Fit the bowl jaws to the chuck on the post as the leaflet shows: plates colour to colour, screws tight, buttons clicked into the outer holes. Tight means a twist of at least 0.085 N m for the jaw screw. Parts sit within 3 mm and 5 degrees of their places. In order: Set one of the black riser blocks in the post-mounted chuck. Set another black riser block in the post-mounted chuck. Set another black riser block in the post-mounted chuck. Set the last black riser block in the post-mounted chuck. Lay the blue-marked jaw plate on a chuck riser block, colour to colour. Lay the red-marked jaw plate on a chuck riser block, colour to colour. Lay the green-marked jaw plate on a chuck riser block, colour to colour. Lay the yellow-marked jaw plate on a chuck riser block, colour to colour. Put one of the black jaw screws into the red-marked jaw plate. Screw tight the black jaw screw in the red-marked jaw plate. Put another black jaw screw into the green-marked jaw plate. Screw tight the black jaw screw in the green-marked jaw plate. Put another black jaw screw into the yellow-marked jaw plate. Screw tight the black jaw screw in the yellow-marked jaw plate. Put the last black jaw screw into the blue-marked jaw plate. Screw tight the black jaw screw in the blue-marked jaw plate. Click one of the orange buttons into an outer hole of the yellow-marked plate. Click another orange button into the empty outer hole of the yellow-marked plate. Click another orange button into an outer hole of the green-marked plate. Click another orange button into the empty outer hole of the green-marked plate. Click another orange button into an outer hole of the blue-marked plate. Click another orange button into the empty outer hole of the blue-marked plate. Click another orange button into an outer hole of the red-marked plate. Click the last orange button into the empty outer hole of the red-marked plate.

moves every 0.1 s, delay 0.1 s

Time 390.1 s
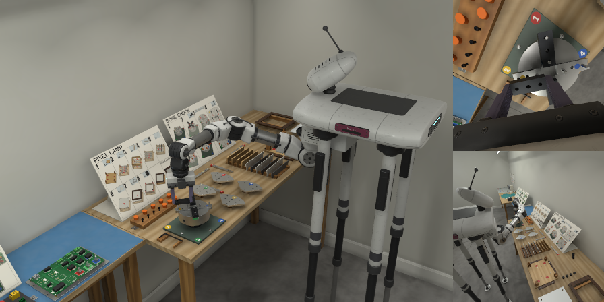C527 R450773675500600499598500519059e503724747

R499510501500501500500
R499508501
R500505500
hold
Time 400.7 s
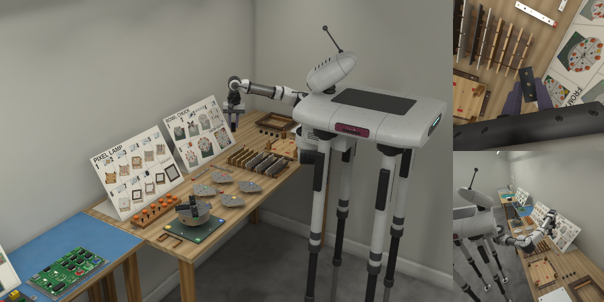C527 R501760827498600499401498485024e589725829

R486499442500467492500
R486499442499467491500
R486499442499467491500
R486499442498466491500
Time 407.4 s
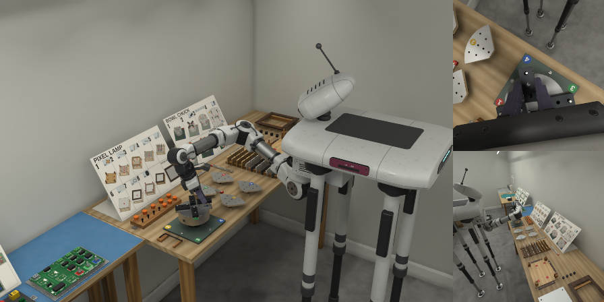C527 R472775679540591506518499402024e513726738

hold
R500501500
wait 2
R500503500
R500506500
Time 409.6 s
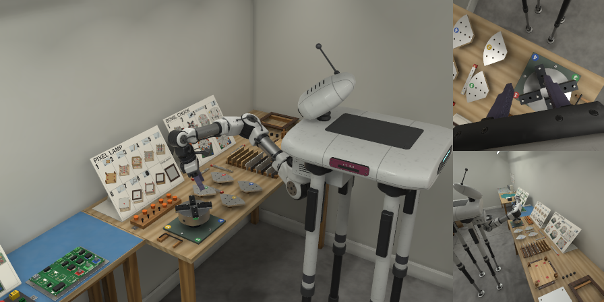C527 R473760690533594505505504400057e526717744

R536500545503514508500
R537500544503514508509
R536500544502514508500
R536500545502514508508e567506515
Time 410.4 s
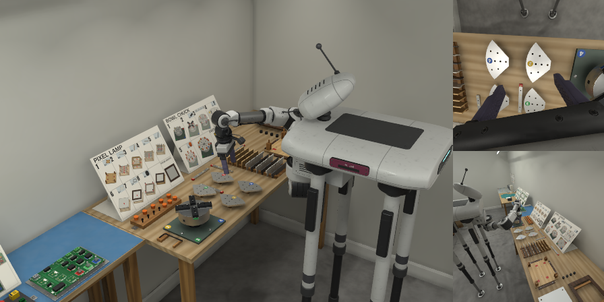C527 R503760726512599502464506407090e580723758

R534509541500513507500e560512491
R530517536500511506503e554513489
R523529528500509505500e540517491
R516538521500507503500e530519494
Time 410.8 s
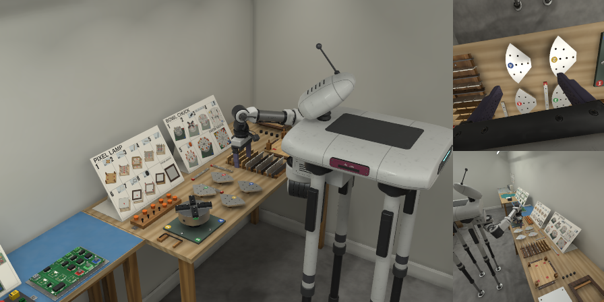C527 R516765742502600500448502415100e603728754

R509542512500504502500
R504541505
R501533501
R500522500
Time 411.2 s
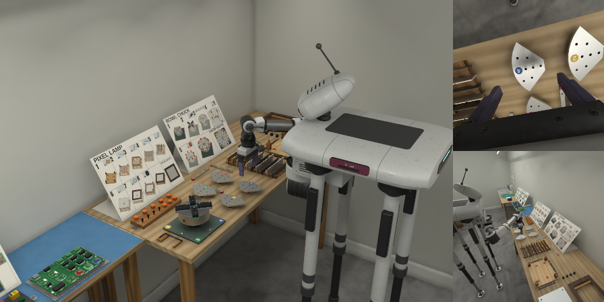C527 R519782746500600500444500417100e608737754

R500511500
hold
hold
hold
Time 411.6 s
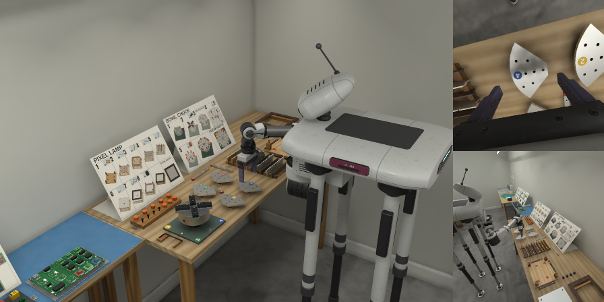C527 R519786747500600500444500417100e608738755

R500510499
R500520499
R500526498
R500526498
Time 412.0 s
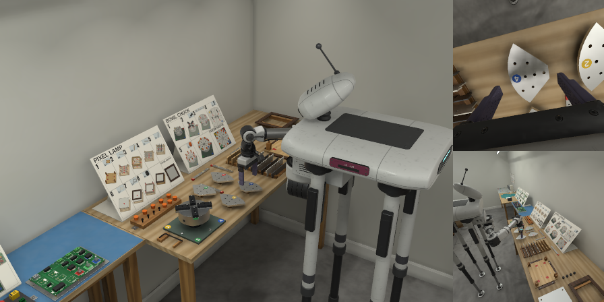C527 R519793746500600500443500417100e608741755

R500523499
R500517500
R500508500
hold
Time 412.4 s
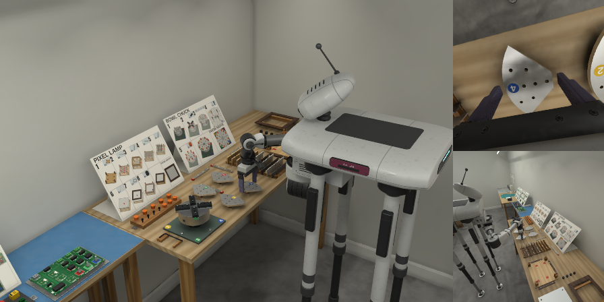C527 R519800746500600500444500417100e609745755

R500500500
hold
R500500500500500500460
R500500500500500500460
R500500500500500500460
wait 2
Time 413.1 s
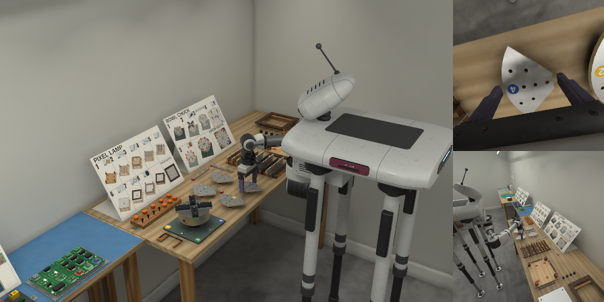C527 R519800746500600500444500417084e609745755

R500500500500500500460
R500498500500500500490
R500490500500500500490
R500479500500500500490
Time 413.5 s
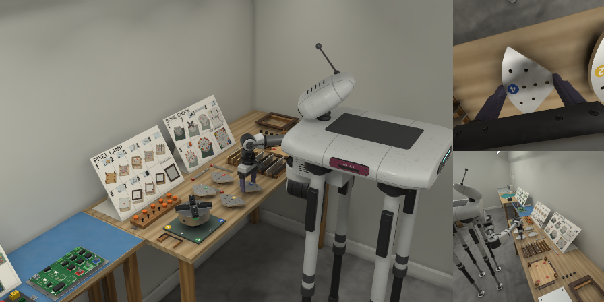C527 R519799746500600500444500417083e609744755

R500466500
R499457500500501500500
R497450496500502500500
R495447492500503500500
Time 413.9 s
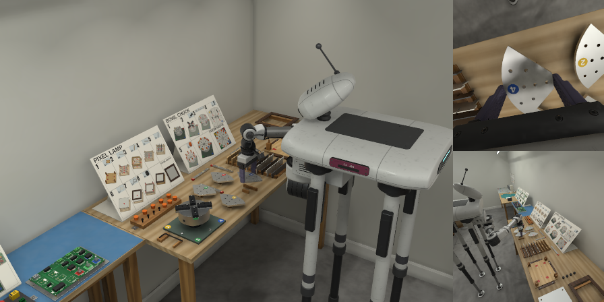C527 R519782745500600500442500418083e608736754

R490450485500505500500
R484456477500508500500e479466498
R477466468499511500500e472465498
R473475461499513500500e468465497
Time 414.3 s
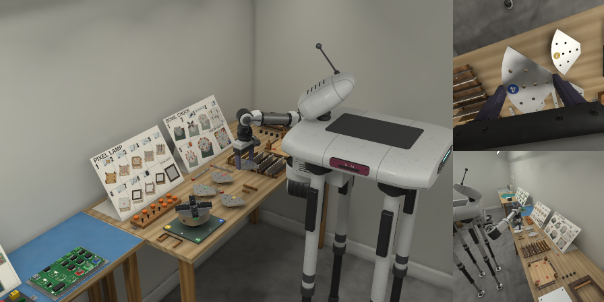C527 R514765738500600500436500423083e602726754

R470485456499514500500e460477502
R469493454500515500500e453489507
R468498454500516500500e447499509
R468500454499516500500e444502507
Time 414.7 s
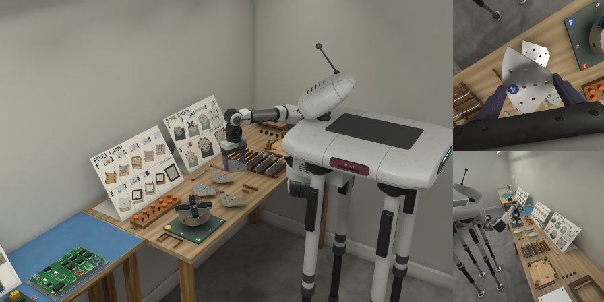C527 R500760718501600500419501441083e581716755

R468500453499516500500e442501503
R468500453499516500500e440502499
R468500453500516500500e439503495
R469500454500516500500e441501490
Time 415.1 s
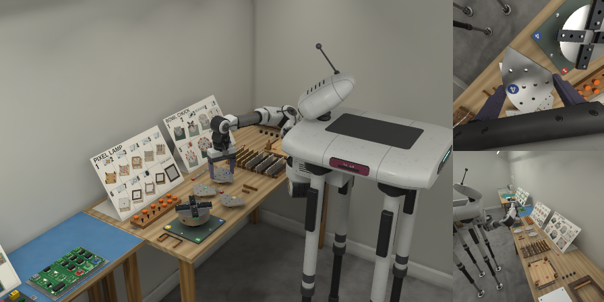C527 R489760701501600499409500458083e562716756

R471501457500515500500e448498486
R475503462500513500500e454503486
R480510471500510501500e465506489
R486516479499507501500
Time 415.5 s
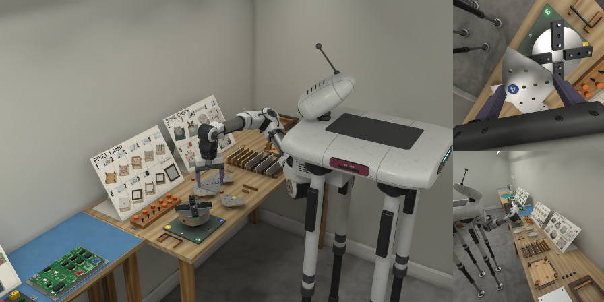C527 R477762683501600500402501478083e536717749

R493520488499504500500
R497520495
R499518499
R500515500
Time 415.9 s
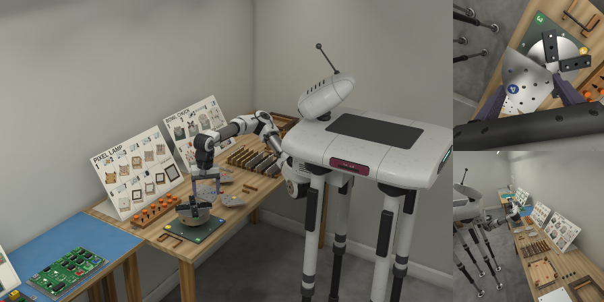C527 R475770680501600499402501482083e532720749

R501509500
hold
hold
hold
R501504499
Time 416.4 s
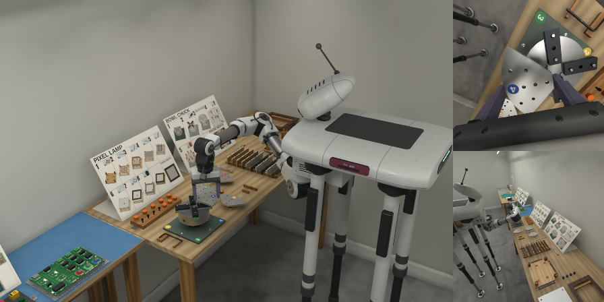C527 R475773680501600499402500482083e532721749

R501508499
R501510499
R501508499
R501507499
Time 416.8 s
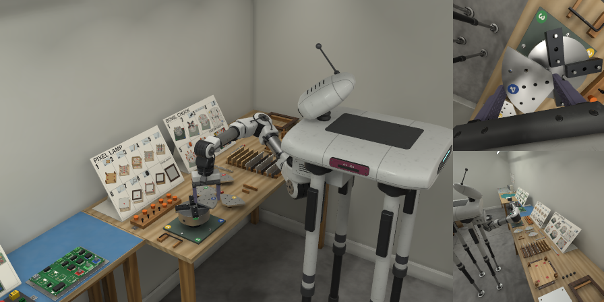C527 R475776679501600499402501482083e532722749

R500506500
R500504500
hold
R500500500
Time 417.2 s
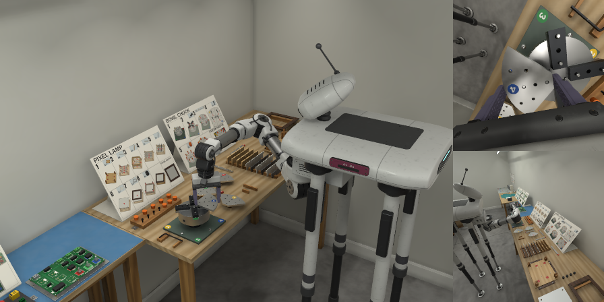C527 R475778679501600499402500482083e532723750

hold
hold
hold
R500500500500500500513
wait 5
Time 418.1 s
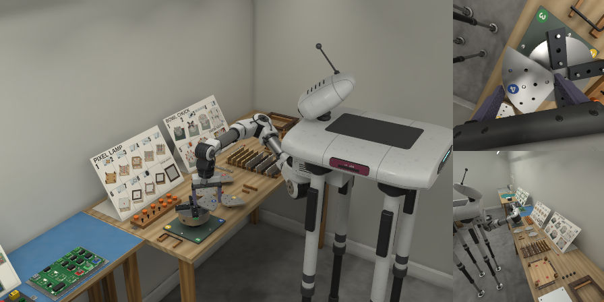C527 R475778679500600498402500482096e532723750

R500495500
R500485500
R500474502
R500466505500499500500
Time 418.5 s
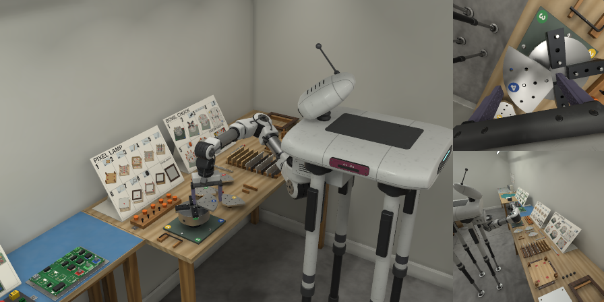C527 R475774679500600499402500482096e532721749

R502466512500497500500
R503472521500495500500
R504482532500492500500
R505492543500490500500
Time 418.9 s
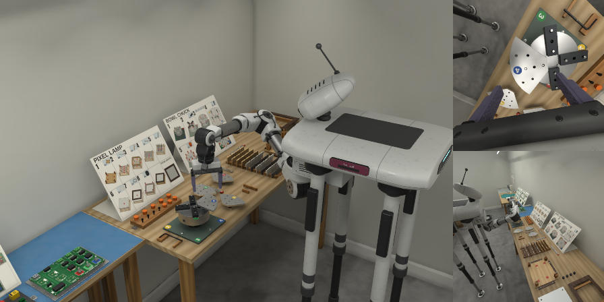C527 R476761686500600499403500476096e538719751

R507498551501488500500
R508500555501486500500
R507500556501486500503e535510513
R507500557500486500500e536501508
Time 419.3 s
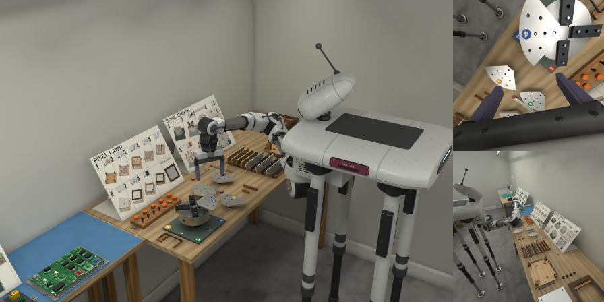C527 R479760706500600499409500459096e551726758

R508500557501486500500e536494504
R508500556501486500500e532496503
R507500556501486500500e526504504
R507501557500486500500e523502502
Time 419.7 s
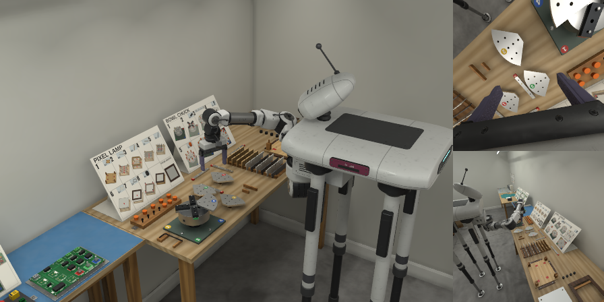C527 R482760730500600499418500442099e564726760

R508502556500486500500e521498500
R508501556501486500500e517502501
R507506553501486501500e511509503
R506515547501487500500e510507502
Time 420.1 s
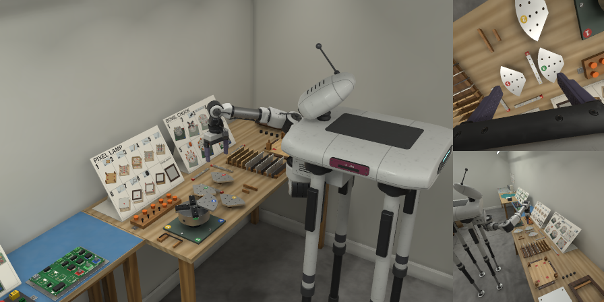C527 R484760753500600499432499427099e571727760

R505526538501490500500e510504501
R504534529501493500500e508508502
R502540519501495500500
R501542510
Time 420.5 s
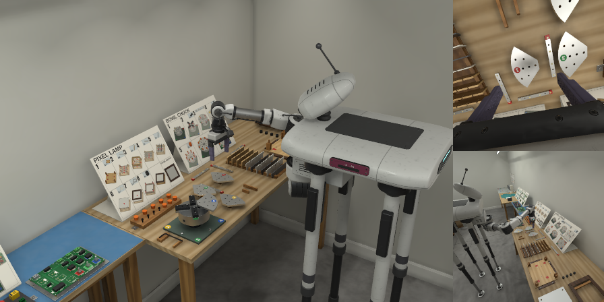C527 R486772768500600500442500419099e574731761

R500536503
R500526500
R500516499
hold
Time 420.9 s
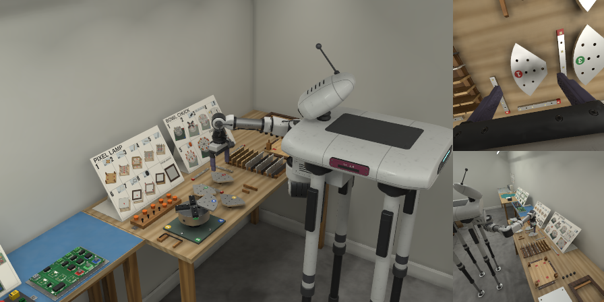C527 R486785769500600500443500418099e575737763

hold
hold
hold
hold
R500509500
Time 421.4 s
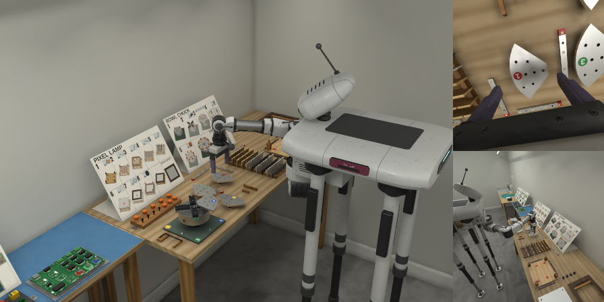C527 R486786769500600501443500418099e575737763

R499519499
R499526499500499500500
R499526499
R500523499
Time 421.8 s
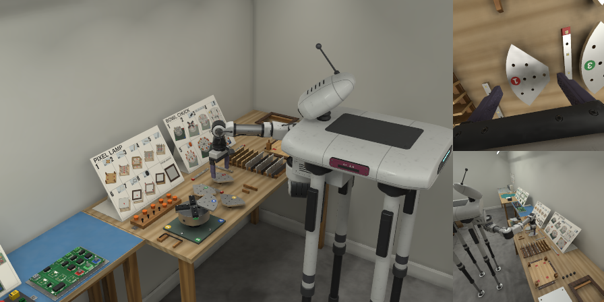C527 R486795769500600500444500417099e575742763

R500516500
R500509500
hold
hold
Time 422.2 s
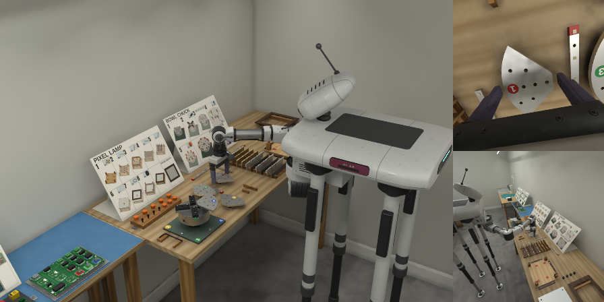C527 R486800769500600501444500417099e576744764

hold
R500499500500500500460
R500499500500500500460
R500500500500500500460
R500500500500500500460
R500500500500500500490
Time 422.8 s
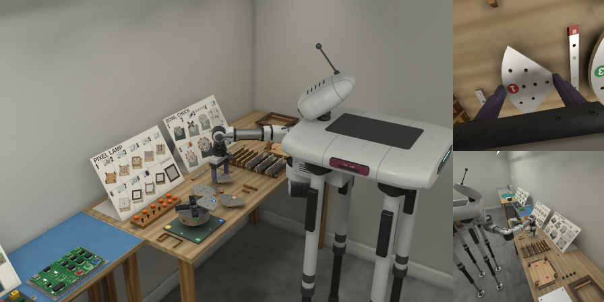C527 R486799769500600501444500417084e576744764

R500500500500500500490
R500495500500500500490
R500485500
R500471500
R500459500
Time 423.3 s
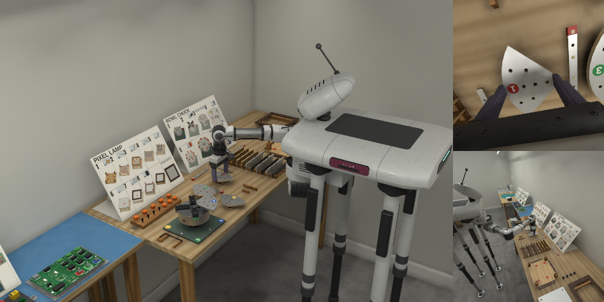C527 R486795769500600501444500417083e576741763

R499451497500499500500
R498447493499498500500
R495448485499496500500
R491453477500493500500
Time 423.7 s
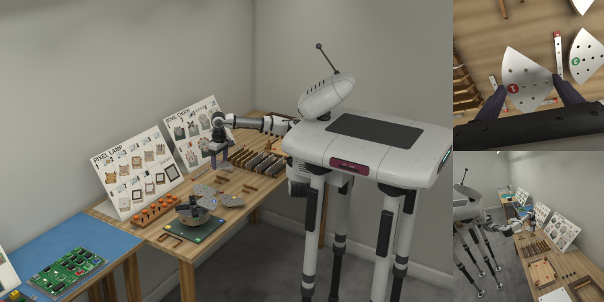C527 R485775767500600500445500416083e573731761

R487463466500490500500
R484473457500488500500
R483483451500486500500
R481490448500485500500
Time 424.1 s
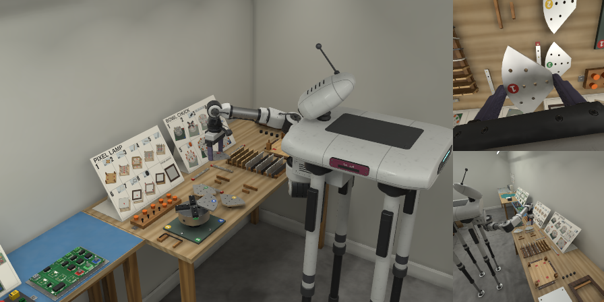C527 R480762752500600500458500409083e566725759

R480496446499484500500
R480499446499484500500
R480500446499484500500e468495493
R480499446500485500500e466493490
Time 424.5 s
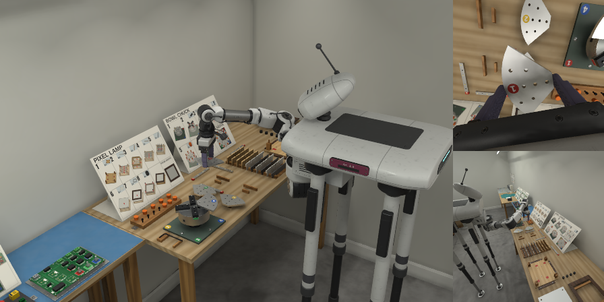C527 R472760730500600500480500402083e553723757

R480499446500485500500e464494488
R481499446500484500500e463496487
R482500448499485500500
R483501452499486500500
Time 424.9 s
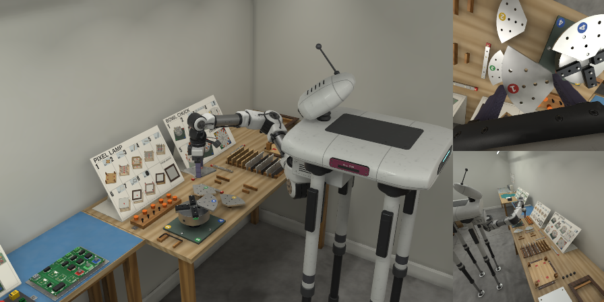C527 R464760707500600500502500400083e538721751

R485506460499489500500
R489514470500492500500
R493519482500495500500
R497521491500497501500
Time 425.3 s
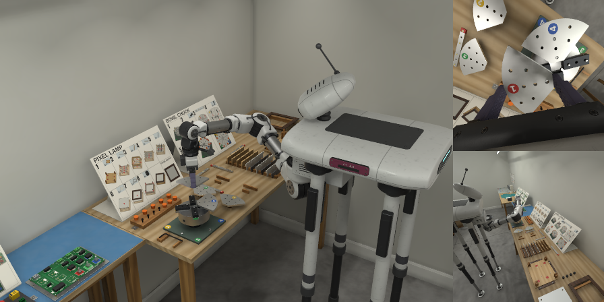C527 R459764692501600500517499401083e527723747

R499520497
R500518499
R500512500
R500506500
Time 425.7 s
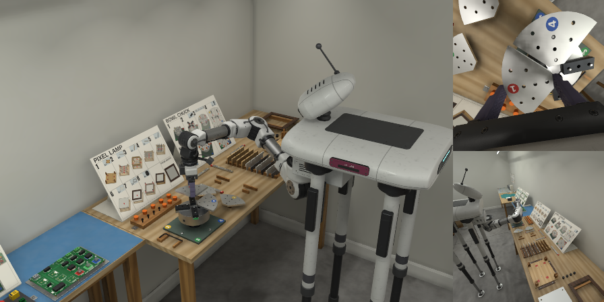C527 R459772691500600499518499402083e527726748

hold
hold
hold
R500503500
R500507500500499500500
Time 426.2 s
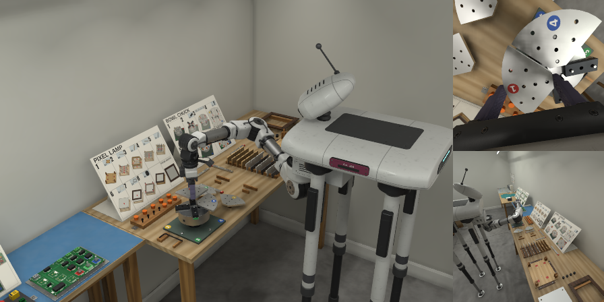C527 R458773691500600499518499402083e527727748

R500509500
R500508500
R500507500
R500506500
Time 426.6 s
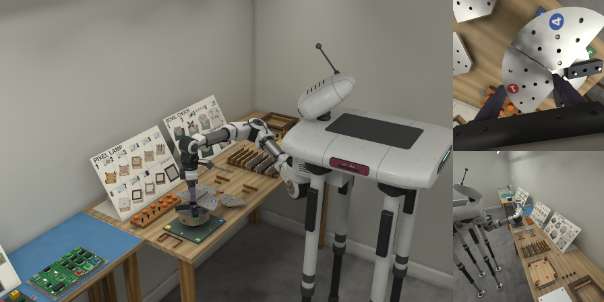C527 R458776691500600499519499402083e527728749

hold
hold
hold
R500500500500500499513
hold
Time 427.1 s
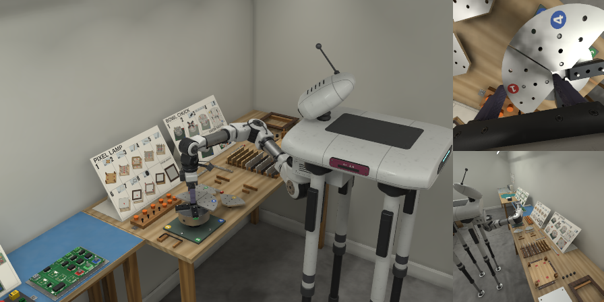C527 R458778691500600499519499402083e526729749

hold
hold
hold
hold
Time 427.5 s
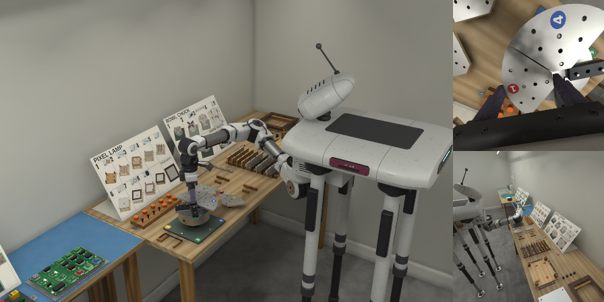C527 R458778691500600499519499402096e526729749

R500495500
R500485500
R500473502500501500500
R501465506500503500500e506481496
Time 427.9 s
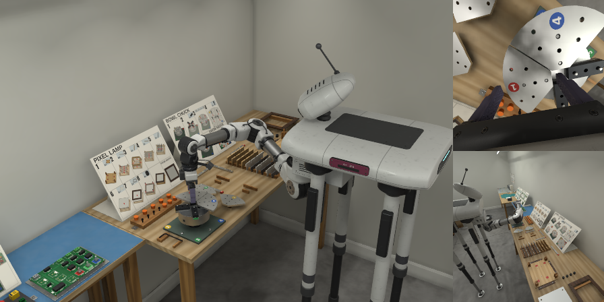C527 R458774691500600499519499402096e527726748

R502466514500506500500
R504473523500510500500
R505483532500515500500
R506492539500518500500
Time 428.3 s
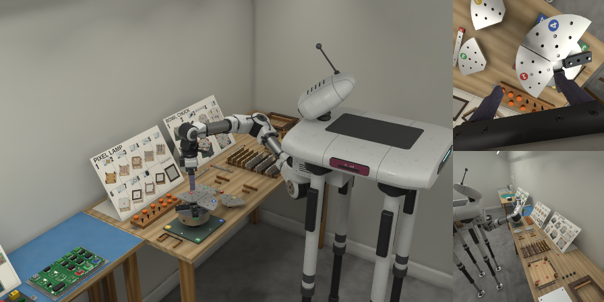C527 R459761698500600499508499400096e533721749

R507498542501519500503
R507500543501520500500
R507501542500520500500
R507502542500520500500
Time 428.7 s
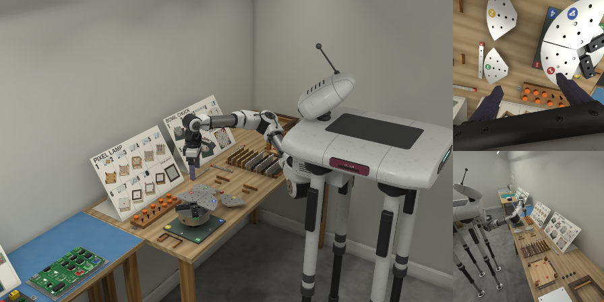C527 R462760713500600500484500401096e540720752

R506506542501519499500
R506512541501519499500e518502506
R506523537500517500500e517506507
R505533530500514500500
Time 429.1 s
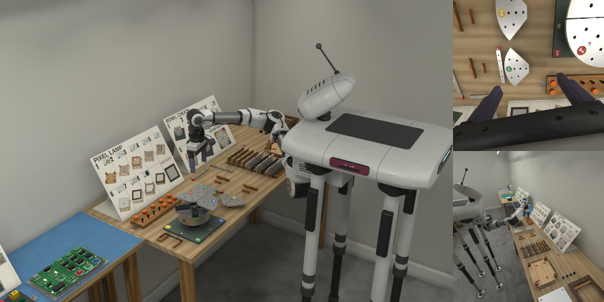C527 R464763732500600500454500411099e550722756

R504541520501510500500
R502543510501505500500
R501537504
R500528501
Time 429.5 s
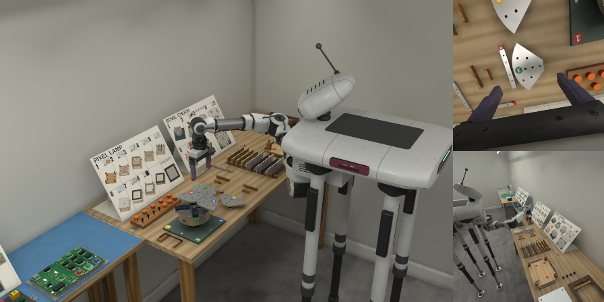C527 R466780739500600500444500417099e553729759

R500517500
hold
R500501500
R500500500
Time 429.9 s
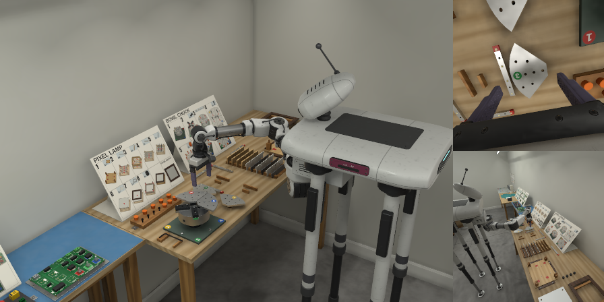C527 R466786739500600500444500417099e553731760

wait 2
R500509500500501500500
R500519499
R500527499
R500527499
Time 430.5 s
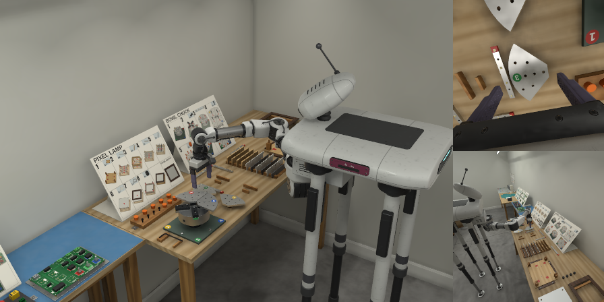C527 R466790739500600500443500418099e553733760

R500522499
R500516500
R500508500
hold
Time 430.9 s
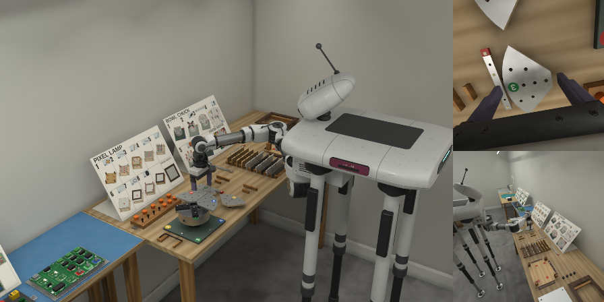C527 R466799739500600500443500418099e552738761

R500500500
hold
R500500500500500500460
R500500500500500500460
R500500500500500500460
hold
